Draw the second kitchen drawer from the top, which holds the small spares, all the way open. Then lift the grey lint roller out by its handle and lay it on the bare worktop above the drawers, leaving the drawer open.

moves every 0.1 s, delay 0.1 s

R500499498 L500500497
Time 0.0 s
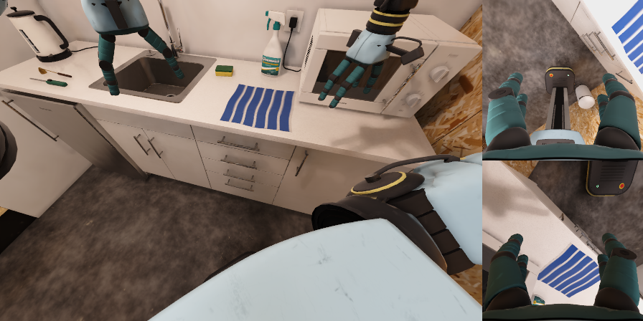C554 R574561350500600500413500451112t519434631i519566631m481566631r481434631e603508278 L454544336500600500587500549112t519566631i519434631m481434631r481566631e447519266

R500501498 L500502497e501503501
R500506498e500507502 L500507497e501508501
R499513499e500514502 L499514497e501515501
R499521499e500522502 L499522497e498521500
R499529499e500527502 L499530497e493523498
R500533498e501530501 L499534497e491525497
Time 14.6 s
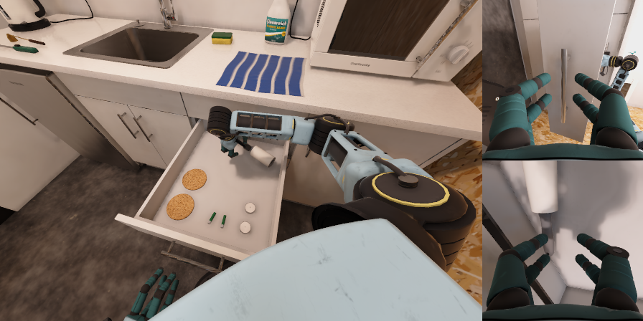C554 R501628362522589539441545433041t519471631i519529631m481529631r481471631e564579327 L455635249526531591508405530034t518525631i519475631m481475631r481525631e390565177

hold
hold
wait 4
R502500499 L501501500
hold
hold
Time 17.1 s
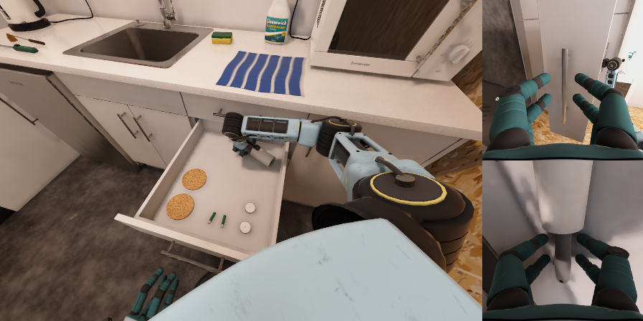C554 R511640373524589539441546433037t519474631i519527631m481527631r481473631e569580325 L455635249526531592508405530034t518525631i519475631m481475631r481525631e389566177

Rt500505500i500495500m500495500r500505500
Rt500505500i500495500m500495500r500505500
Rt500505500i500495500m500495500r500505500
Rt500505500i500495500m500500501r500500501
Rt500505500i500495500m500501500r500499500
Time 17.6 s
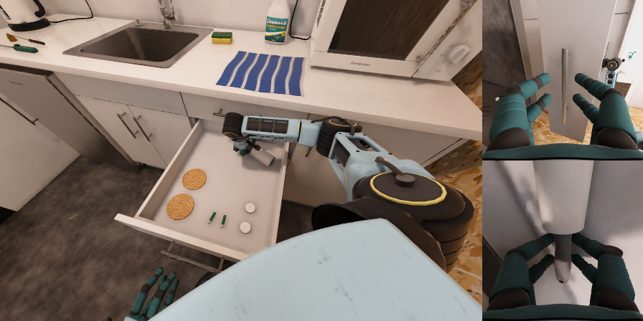C554 R511640373524589539441546433022t519481631i519519631m481521631r481479631e569580325 L455635249526531592508405530034t518525631i519475631m481475631r481525631e389566177

Rt500503500i500498500
Rt500505498i500492497m500490497r500511497
Rt500510495i500483493m500481493r500519493
Rt500514493i500477489m500475490r500524490
Ri500478490m500477491
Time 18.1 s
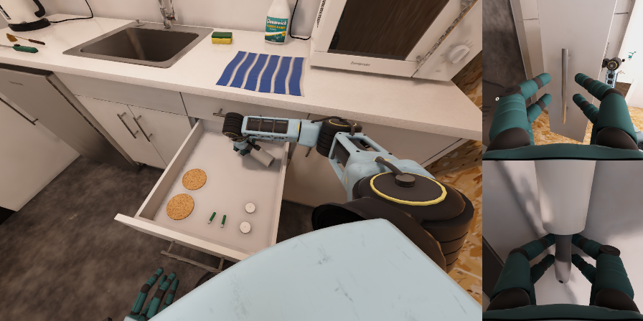C554 R511640373524589539441546433017t519484631i519517631m481520631r481480631e569580325 L455635249526531591508405530034t518525631i519475631m481475631r481525631e389566177

Rr500522491
Rt500512495
hold
R500499500500501500500
hold
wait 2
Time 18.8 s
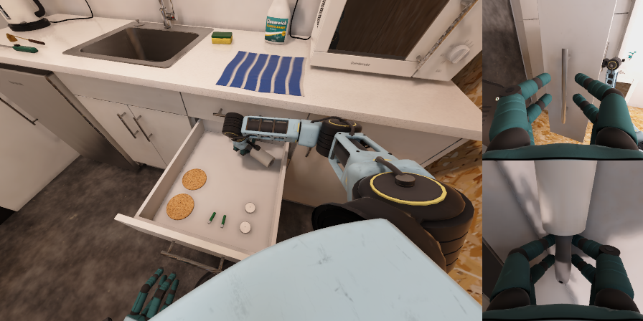C554 R511640373524589539440546434015t519485630i519517630m481519631r481481631e569580325 L455635249526531591508405530034t518525631i519475631m481475631r481525631e389566177

hold
hold
hold
R500498499
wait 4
R498493490
R495486481
R492479472500498500500
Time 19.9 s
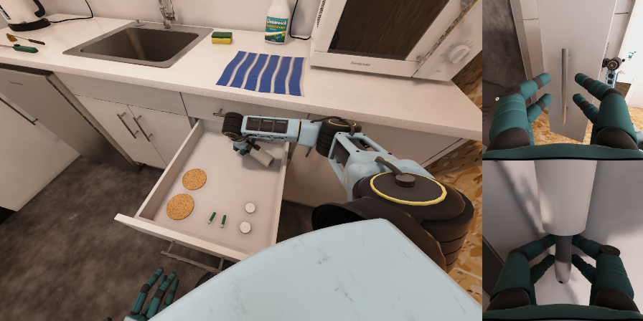C554 R511639372524589539440546434015t519485630i519517630m481519631r481481631e569580325 L455635249526531591508405530034t518525631i519475631m481475631r481525631e389566177

R490473467500496501500
R488465461500492501500
R486457457499489502500
R489449455499486502500
R495442456498484502500
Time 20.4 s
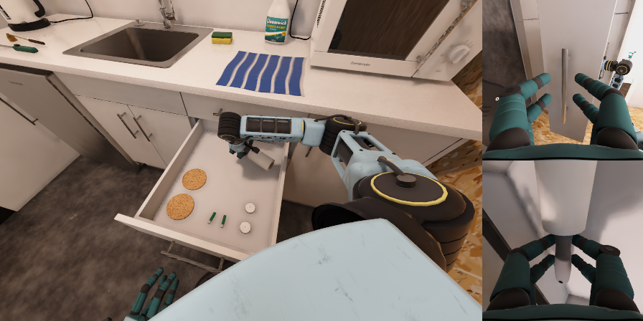C554 R506627359519589541445545429015t519485630i519517630m481519631r481481631e572577325 L455635249526531591508405530034t518525631i519475631m481475631r481525631e389566177

R507437463498484502500
R518433472497485501500e527466501
R531434482496487500500e537461496
R540435490496488499500e540457491
R548439495496490498500
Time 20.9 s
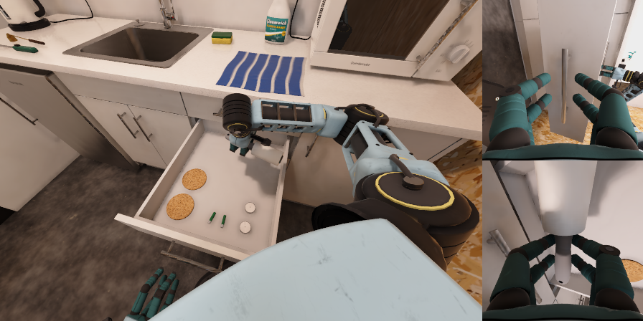C554 R510604347509590542459542419015t519485630i519517630m481519631r481481631e582566325 L455635249526531592508405529034t518525631i519475631m481475631r481525631e389566177

R553441498496492498500
R556444499496494497500
R558446499495496497500
R560448499495497497500
R561449500496498498500
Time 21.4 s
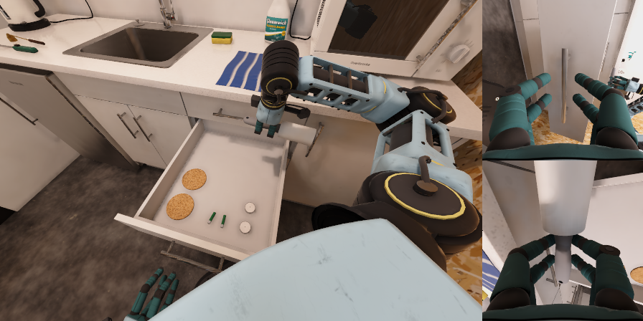C554 R529583347507592538468538413015t519485630i519517630m481519631r481481631e599554315 L455635249526531591508405529034t518525631i519475631m481475631r481525631e389565177

R563452504496499498500
R565456508496500498500
R566461515496501498500
R567467522496501499500
R566474531496502500500
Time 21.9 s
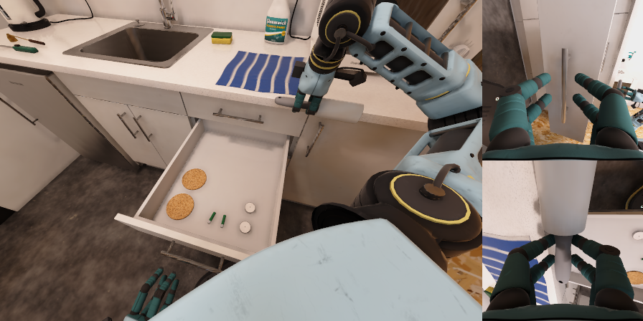C554 R553566349508594533469534411015t519485630i519517630m481519631r481481631e611548301 L454635249526531592508405529034t518525631i519475631m481475631r481525631e389565177

R565482539496503501500
R561489546497505501500
R558494552497507502500
R553497557498509503500
R547499559499511504500
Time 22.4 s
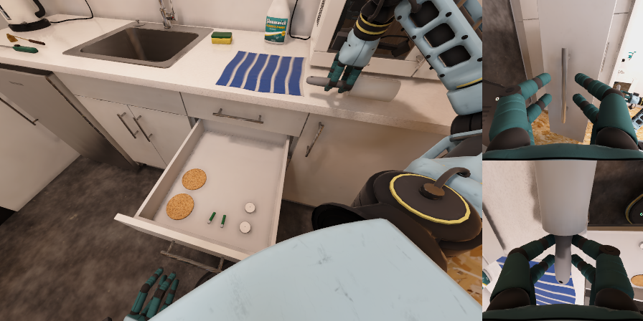C554 R576560365507596528464528411015t519485630i519517630m481519631r481481631e611548300 L454635249526531592508405529034t518525631i519475631m481475631r481525631e389565177

R538504553500510504500t500511496i500478490m500477491
R528510542501509504500
R517516527
R509519514
R504518505501502500500
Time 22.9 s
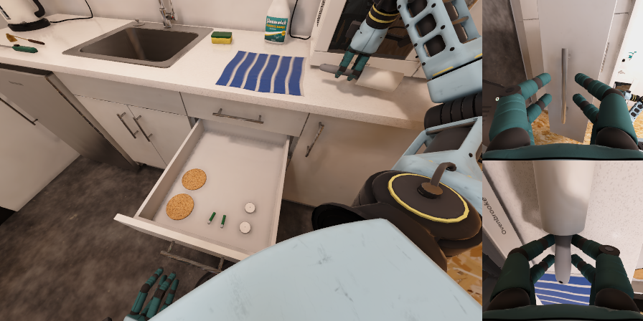C554 R588563382504596526453525415015t519485630i519516630m481519631r481481631e607550306 L454635249526531591508405530034t518525631i519475631m481475631r481525631e389565177

R501515501
R500509499
hold
R500501499
hold
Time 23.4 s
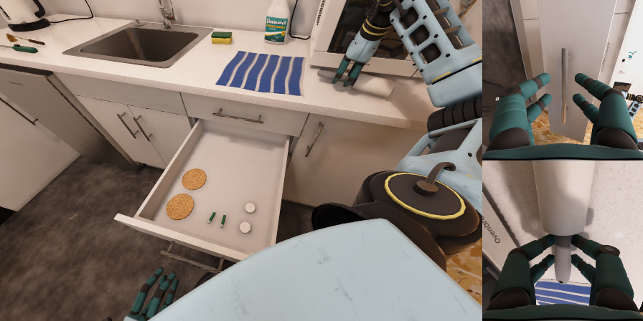C554 R588568383504596527452525416015t519485630i519516630m481519631r481481631e608549304 L454635249526531591508405530034t518525631i519475631m481475631r481525631e389565177

hold
Rt500506498i500489496m500488496r500512496
R500497498t500501500i500501500m500501500r500501500
R500490496t500498500i500502500m500502500r500498500
R499483494t500496500i500504500m500504500r500496500
R499475492t500488500i500510500m500510500r500490500
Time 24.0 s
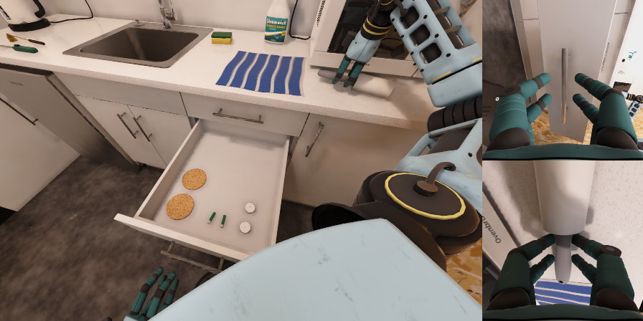C554 R588566383505596527452525416021t519482631i519519631m481522631r481478631e608549304 L454635249526531591508405530034t518525631i519475631m481475631r481525631e389565177

R498470491t500482500i500517500m500515500r500486500
R498469491t500487500i500514500m500510500r500490500
R498471493i500508500e492496509
R497474494i500502500e495489506 Le500500498
R497475495e497484502 Le501500497
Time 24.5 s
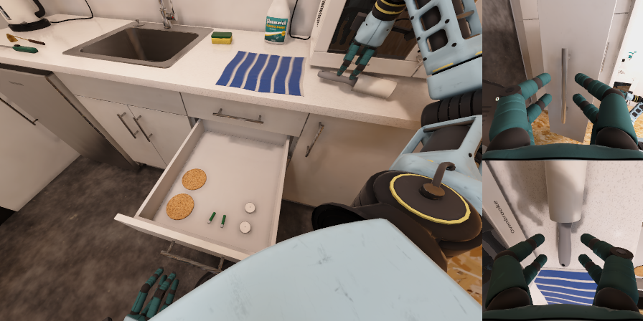C554 R588556380504596527452525416052t519466631i519534631m481534631r481466631e606549308 L454635249526531592508405530034t518525631i519475631m481475631r481525631e389566177

R498475494e498481499
R499473494e497479499
R499474494e499476495
R500481496
hold
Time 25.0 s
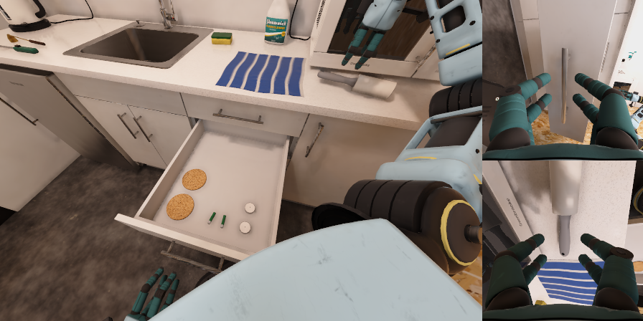C554 R586547379504596526452525416052t519466631i519534631m481534631r481466631e605541307 L454635249526531591508405530034t518525631i519475631m481475631r481525631e389566176

R502494497 L500499499
hold
hold
hold
hold
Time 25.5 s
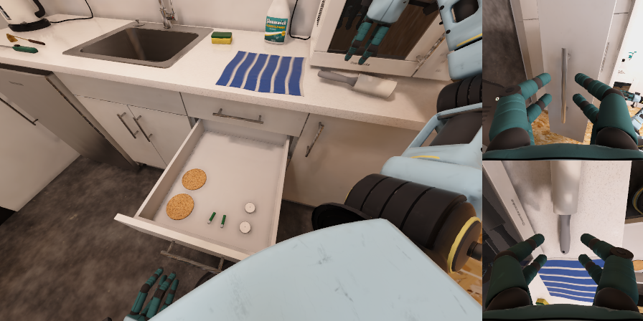C554 R587546378505596526452525416052t519466631i519534631m481534631r481466631e605540307 L454635249526531591508405530034t518525631i519475631m481475631r481525631e389565176

hold
hold
hold
hold
hold
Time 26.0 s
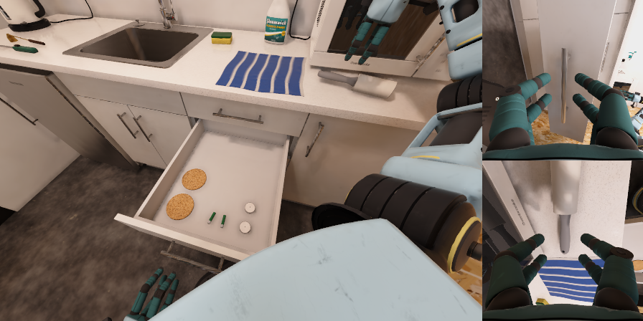C554 R587546378505596526452525416052t519466631i519534631m481534631r481466631e605540307 L454635249526531591508405530034t518525631i519475631m481475631r481525631e389565176

hold
hold
hold
hold
hold
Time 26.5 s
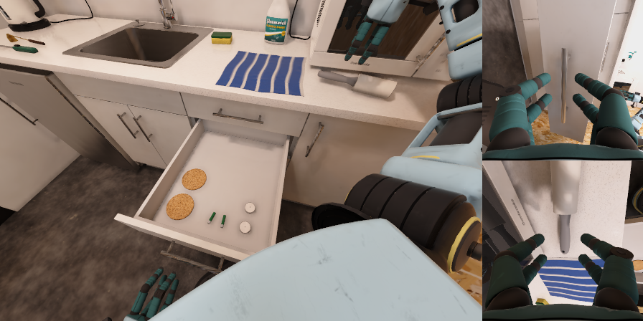C554 R587546378505596526452525416052t519466631i519534631m481534631r481466631e605540307 L454635249526531591508405530034t518525631i519475631m481475631r481525631e389565176

done
